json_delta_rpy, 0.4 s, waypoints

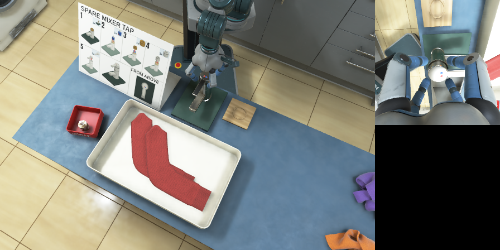R 475 -51 172, 0 0 -100, 23 -97 0, 65, tips 0 -42 157, 42 0 157, 0 42 157, -41 0 157. Base. Camera 1047 -143 1057, -39 1 -92, 4 100 0

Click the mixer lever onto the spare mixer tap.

{"arm": {"position": {"x": -4.3, "y": 2.9, "z": 62.6}, "rotation": {"roll": 0.0, "pitch": 0.1, "yaw": 0.2}, "grip": 0.62, "thumb": {"thumb_x": 0.0, "thumb_y": -17.0, "thumb_z": 0.6}, "index": {"index_x": 17.6, "index_y": 0.0, "index_z": 0.7}, "middle": {"middle_x": 0.0, "middle_y": 17.6, "middle_z": -0.3}, "ring": {"ring_x": -18.8, "ring_y": 0.0, "ring_z": -0.2}}, "base": {"forward": 0.1, "left": 0.0, "turn_left": 0.0}}
